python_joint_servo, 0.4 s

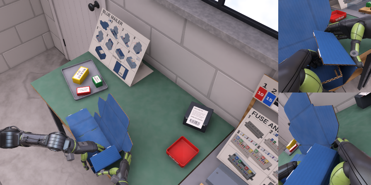R joints 73 51 -111 97 59 15 91, 486 -67 906, -11 93 -35, 99 11 -3, 96, tips 13 -37 105, 21 131 106, 4 130 108, -13 131 104, -30 124 84. L joints 29 21 -50 115 19 -74 59, 438 -21 873, -1 -39 -92, -99 14 -4, 75, tips 15 -1 124, 21 -92 125, 4 -92 125, -13 -93 122, -28 -92 108. Torso joints 435. Base. Camera 236 -542 2012, 43 47 -77, 74 -67 0
right.servo_j([1.273, 0.882, -1.939, 1.700, 1.022, 0.261, 1.592])
right.gripper.move(0.096)
right.move_thumb(0.013, -0.037, 0.105)
right.move_index(0.021, 0.131, 0.106)
right.move_middle(0.004, 0.130, 0.108)
right.move_ring(-0.013, 0.131, 0.104)
right.move_little(-0.030, 0.124, 0.084)
left.servo_j([0.514, 0.366, -0.880, 2.008, 0.336, -1.292, 1.038])
left.gripper.move(0.075)
left.move_thumb(0.015, -0.001, 0.124)
left.move_index(0.021, -0.092, 0.125)
left.move_middle(0.004, -0.092, 0.125)
left.move_ring(-0.013, -0.093, 0.122)
left.move_little(-0.028, -0.092, 0.108)
torso.move(0.435)
base.move(0.000, 0.000, 0.000)

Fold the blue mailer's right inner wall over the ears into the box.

right.servo_j([0.970, 0.903, -1.584, 1.749, 1.185, 0.131, 1.271])
right.move_thumb(0.014, -0.036, 0.106)
right.move_index(0.022, 0.130, 0.108)
right.move_little(-0.030, 0.125, 0.083)
left.servo_j([0.513, 0.366, -0.878, 1.984, 0.362, -1.287, 1.032])
left.gripper.move(0.074)
left.move_thumb(0.016, -0.002, 0.125)
left.move_index(0.021, -0.091, 0.125)
left.move_ring(-0.016, -0.097, 0.122)
